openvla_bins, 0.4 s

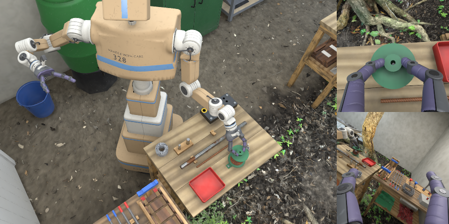R -503 -124 1315, 78 56 -27, -55 40 -74, 126, tips 0 -74 146, 0 74 147. L 375 208 1482, 38 86 34, -83 48 -28, 28, tips 0 23 146, 0 -22 146. Base. Camera 1500, -1 -52 -85

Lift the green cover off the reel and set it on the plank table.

128 128 128 128 128 128 255 128 128 128 128 128 128 169 107 125 128 118 109 28 128 128 128 128 128 128 128 128 128
